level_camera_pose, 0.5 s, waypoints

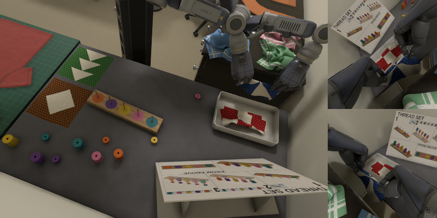R 401 621 507, 46 88 8, 1 8 -100, 0, tips 15 39 125, 17 52 126, 6 45 62, -10 44 55, -22 42 51. L 504 621 475, -2 99 11, 48 -8 88, 0, tips 14 -39 126, 17 -52 126, 7 -45 62, -10 -43 56, -22 -42 51. Base. Camera 740, 8 87 49, 100 -9 0
R600655377546588508501508400000t500500500i500500500m500500500r500500500l500500500 L626655369498599511548492588000t500500500i500500500m500500500r500500500l500500500 B500500500

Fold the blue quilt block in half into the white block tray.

R600664377546588508501508400000t501518494i502482493m500500501r500499500l501500500 L626663369498599510548492588000t505462481i507534481l501501501
